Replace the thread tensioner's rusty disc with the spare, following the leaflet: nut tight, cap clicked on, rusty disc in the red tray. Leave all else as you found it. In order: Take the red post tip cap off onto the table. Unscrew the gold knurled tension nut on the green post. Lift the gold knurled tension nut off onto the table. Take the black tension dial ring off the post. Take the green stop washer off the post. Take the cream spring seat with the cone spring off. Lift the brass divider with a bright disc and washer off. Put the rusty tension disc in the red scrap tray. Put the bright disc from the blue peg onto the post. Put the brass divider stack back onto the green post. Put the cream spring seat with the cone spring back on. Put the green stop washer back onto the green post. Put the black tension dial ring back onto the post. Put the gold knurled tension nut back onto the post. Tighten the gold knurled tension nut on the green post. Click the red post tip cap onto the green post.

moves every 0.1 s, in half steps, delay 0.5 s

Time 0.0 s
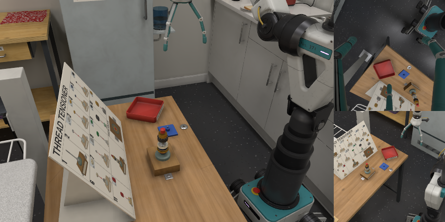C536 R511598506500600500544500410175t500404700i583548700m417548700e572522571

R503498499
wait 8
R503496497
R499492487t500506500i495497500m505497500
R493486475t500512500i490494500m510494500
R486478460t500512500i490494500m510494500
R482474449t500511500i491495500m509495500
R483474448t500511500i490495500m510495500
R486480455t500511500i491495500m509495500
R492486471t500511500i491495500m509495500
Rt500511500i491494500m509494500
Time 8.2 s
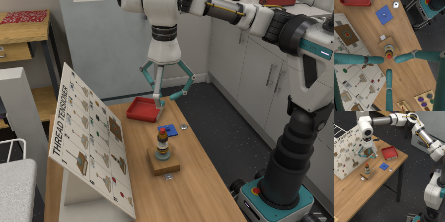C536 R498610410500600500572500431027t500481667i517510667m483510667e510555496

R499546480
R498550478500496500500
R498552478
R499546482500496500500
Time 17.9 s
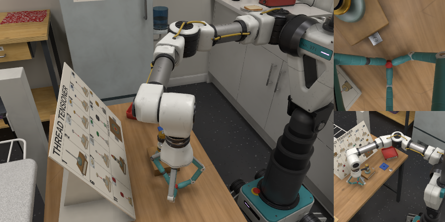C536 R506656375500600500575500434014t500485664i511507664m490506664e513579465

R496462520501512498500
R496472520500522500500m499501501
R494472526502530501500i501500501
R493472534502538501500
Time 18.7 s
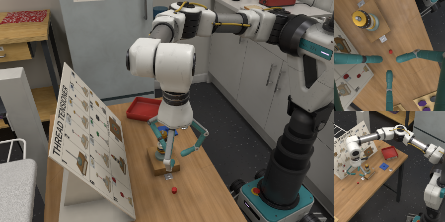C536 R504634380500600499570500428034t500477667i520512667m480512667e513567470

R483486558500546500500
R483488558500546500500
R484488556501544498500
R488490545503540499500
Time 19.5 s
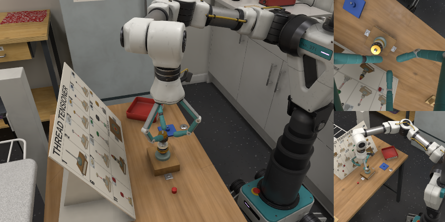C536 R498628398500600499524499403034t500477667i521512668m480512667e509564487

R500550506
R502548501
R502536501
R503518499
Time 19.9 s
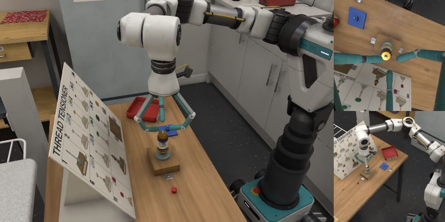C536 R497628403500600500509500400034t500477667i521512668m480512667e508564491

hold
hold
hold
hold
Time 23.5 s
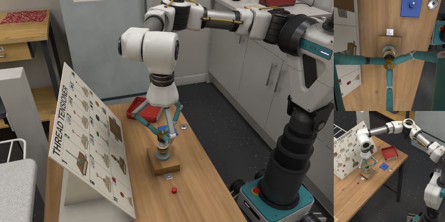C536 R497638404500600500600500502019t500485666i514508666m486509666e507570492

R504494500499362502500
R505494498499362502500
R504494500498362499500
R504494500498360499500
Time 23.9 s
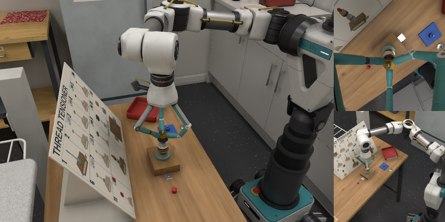C536 R497638404501600500570499572019t500485666i514507666m486508666e507572492

R504494500500360500500
R504494500499362502500e499500502
R504494500499362502500
R504494500498362499500
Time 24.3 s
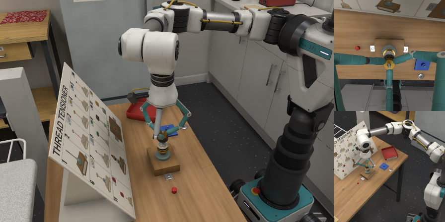C536 R497637404500600500500500600019t500485666i514508666m486509666e506573492

R504494500498362499500
R504494500500362500500i476488484m523485482
R504494500500362500500
R504494500500362500500
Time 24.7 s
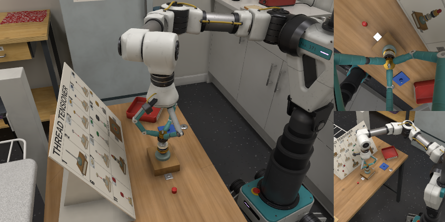C536 R497637404500600501429500571019t500485666i514508666m486509666e506573492

R504494500500362500500
R504494500500364500500
R504494500500382500500
R504494500500408500500
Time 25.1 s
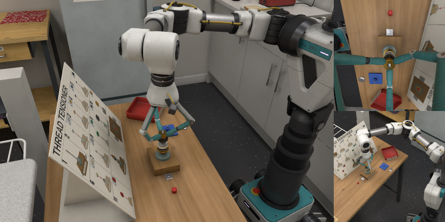C536 R497637404500600500400500491019t500485666i514508666m486509666e506574492

R504494500500442500500
Rt500513493i481491488m519487485
hold
Rt500515491i479490486m522486483
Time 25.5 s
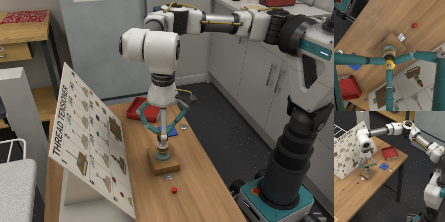C536 R497637404500600500427500431019t500485666i514508666m486509666e506575492

Rt500517490i476488484m524484481
hold
Rt500509495i487494493m513491492
Rt500499500i500500501m501500500
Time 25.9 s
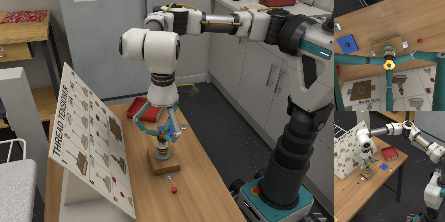C536 R497637404500600499454499411019t500485666i514508666m486509666e506575492

Ri501500500m499500500
Rt500499500i502501500m499501500
Rt500498499i502501499m499501499
Rt500497500i502501500m498501500
Ri502501500m498501500
Rt500499500
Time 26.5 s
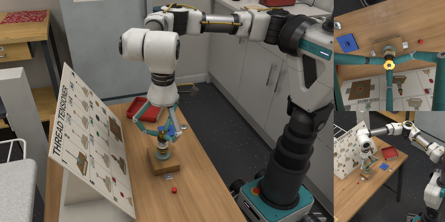C536 R497637404500600499454500411022t500483666i515508667m484509667e506575492

R500498500502512501500t500499500i502501500
R503498499500534500500t500499501i502501501e501492498
R503498499500566500500
R503498499500600500500t500499501
R502498501500624500500
R503498499500636500500
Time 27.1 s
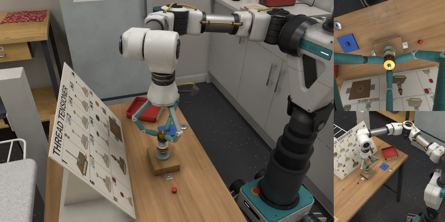C536 R497637404500600500454500411028t500480666i517510667m482511667e506575492

R503496499500642500500
R503496499500644500500
R503498499500644500500
R503498499500644500500
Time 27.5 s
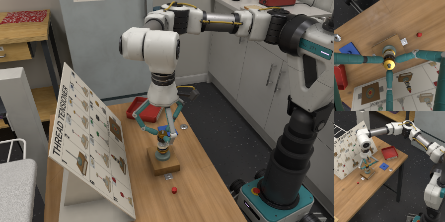C536 R497637404500600500418500443030t500479667i519511667m482511667e506574492

R503498499500646500500
R503496499500646500500
R503498499500646500500
R503498499502644501500e501492503
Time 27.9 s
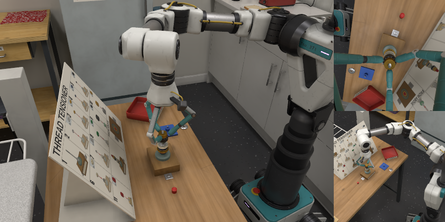C536 R497637404500600500402500519030t500479667i519511667m482511667e506574492

R503498499502644501500
R503496499502644501500
R504498500500644500500
R504498502500644500500
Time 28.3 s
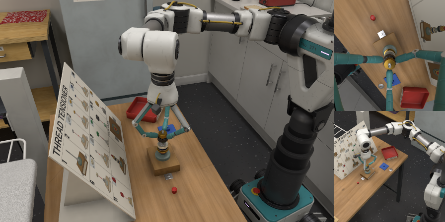C536 R497637404501600500439501579030t500479667i519511667m482511667e506573492

R504498502500646500500
R503498499502646501500
R503498499502646501500
R503498499502644501500e502490501
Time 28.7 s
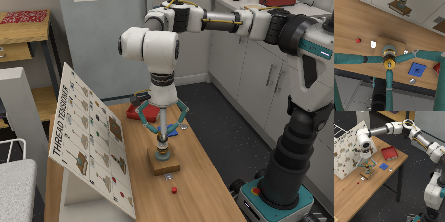C536 R497637404500600500525500597030t500479667i519511667m482511667e507572492

R503498499500644500500
R503496499500644500500
R503498499500644500500
R503498499500644500500
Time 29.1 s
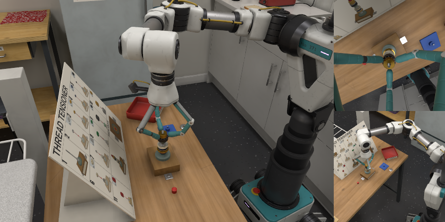C536 R497637404500600500583500556030t500479667i519511667m482511667e507571492

R503498499502644501500
R503496499500646500500
R503496499500634500500
R503498499500612500500
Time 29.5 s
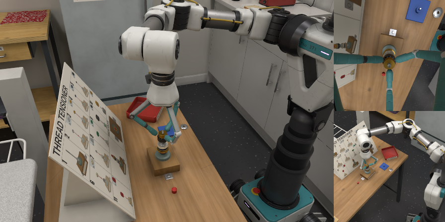C536 R497637404500600500598500479030t500479667i519511667m482511667e507570493

R503498499500578500500
R503498499500544500500
hold
hold
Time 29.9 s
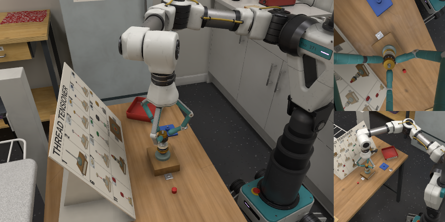C536 R497637404500600500552500415030t500479667i519511667m482511667e507569493

hold
R504498500
Rt500502500i498499500m502499500
Rt500505500i496498500m504497500
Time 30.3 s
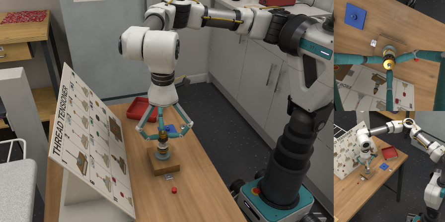C536 R497637404500600500511500401030t500479667i519511667m482511667e507568493

Ri496498500
Rt500505500i496498500m504498500
Rt500501499i499499499m502499499
Rt500503497i496498497m504497497
R503498499500496500500t500504496i495497496m506496496
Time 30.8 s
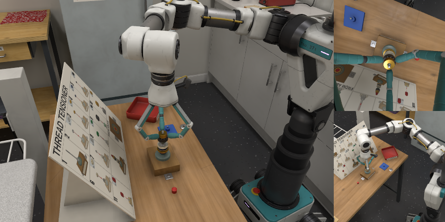C536 R497637404500600500510500401026t500481667i517510667m484510667e507568493

R503498499500478500500t500504498i495497497
R503496499500452500500t500505498i495497498m506496497
R503496499500416500500
R503496499499386502500e499504497
R503496499499368502500
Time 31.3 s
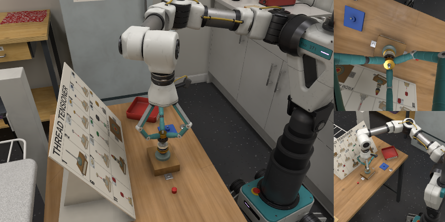C536 R497637404500600500510500401021t500483666i514508667m485509667e507568493

R503496499499360502500
R503496499500356500500t500506498i494496497m508496497
R503496499500356500500t500507497i493495496m509496496
R504496500502356501500i492495496
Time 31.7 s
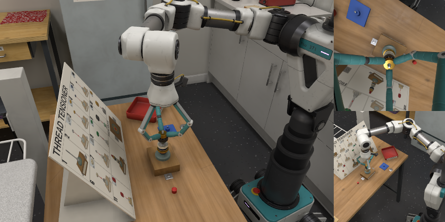C536 R497637404501600500540500408020t500484666i514508666m485508666e507569493

R504496500499356502500m509495495
R504496500499354502500
R504496500500354500500
R504496500500354500500e500502500
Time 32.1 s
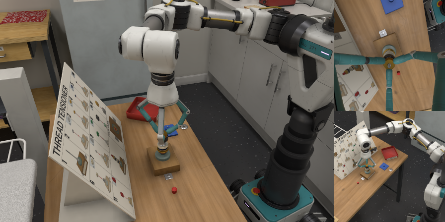C536 R497637404501600500596499472020t500484666i514508667m486509667e507570493

R504496500500356500500
R504496500499356502500
R503496499499356502500
R504496500499354502500
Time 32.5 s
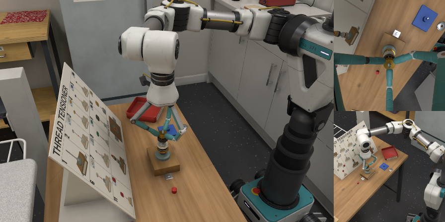C536 R497637404500600500586500551019t500484667i514508667m486508667e507572493

R504496500500354500500
R504496500500354500500
R504496500500356500500
R504496500500356500500
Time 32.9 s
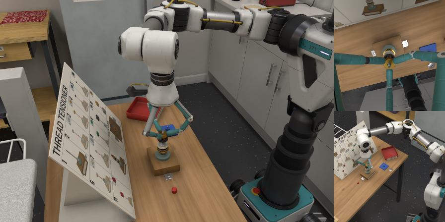C536 R497637404500600500522500597019t500484667i514508667m486508667e507572492

R504496500500356500500
R503496499500356500500
R503496499500354500500
R503496499500354500500
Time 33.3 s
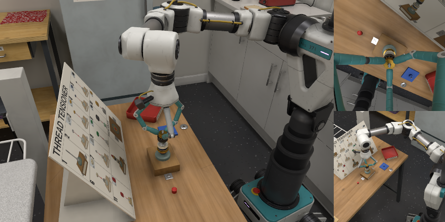C536 R497637404500600500453500588019t500484666i514508667m486509667e506573492

R504496500500354500500e500498500
R504496500500356500500
R504496500500360500500
R503496499500378500500m508494495
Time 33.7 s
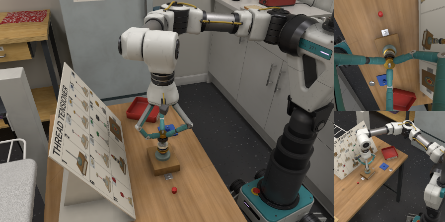C536 R497637404500600500404500526019t500484666i514508667m486509667e506574492

R503496499500404500500
R503496499500438500500
Rt500504498i495497497m506496496
hold
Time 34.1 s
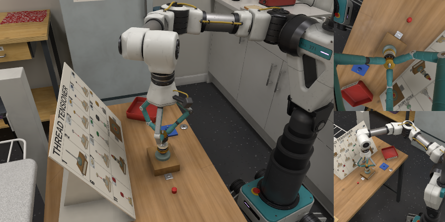C536 R497637404500600500420500440019t500484666i514508667m486509667e506574492

hold
hold
hold
Rt500502499i497499499m503498498
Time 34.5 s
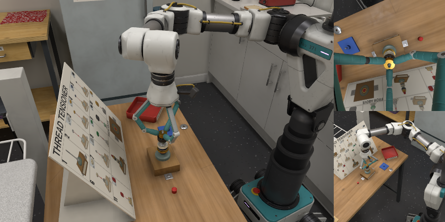C536 R497637404500600500453500412020t500484667i514508667m486508667e506574492

Rt500501500i499500500m501500500
Rt500499500i501500500m499500500
Rt500498500i502501500m499501500
Rt500498500m498501500
R504498500t500497500i502501500m498501500
Ri503501500m498501500
hold
Rt500499500m499501500
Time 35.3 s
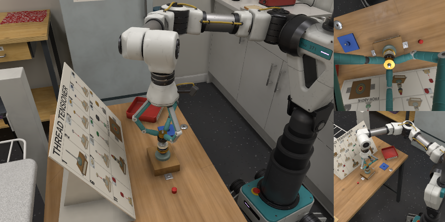C536 R497637404500600500454500411024t500481667i516509667m484509667e506574492

hold
R503498499500512500500
R503498499500534500500
R503498499500566500500
R503498499500600500500
R503498499500624500500
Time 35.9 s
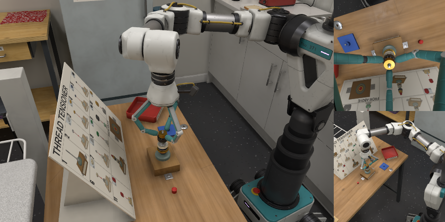C536 R497637404500600500454500411030t500478667i519510667m482511667e506574492

R503498499500638500500
R503498499500644500500
R503498499500644500500
R503498499502644501500e501492503
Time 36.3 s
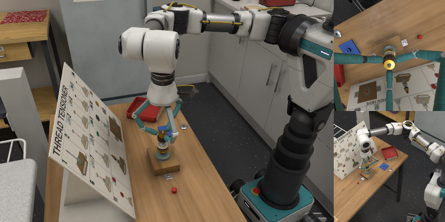C536 R497637404500600500430500429030t500478667i519510667m482511667e506574492

R502498501502644501500
R503498499502646501500
R503496499499646502500
R503498499499646502500
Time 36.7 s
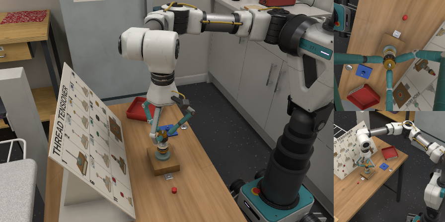C536 R497637404501600500400501510030t500478667i519510667m482511667e506574492

R503498499499644502500
R504498500500644500500
R504498500500644500500
R504498500500646500500
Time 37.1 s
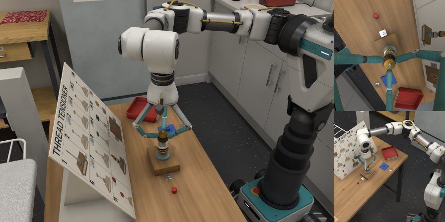C536 R497637404500600500439500579030t500478667i519510667m482511667e506573492

R503498499500646500500e501490503
R503498499500646500500
R503498499500644500500
R503498499500644500500
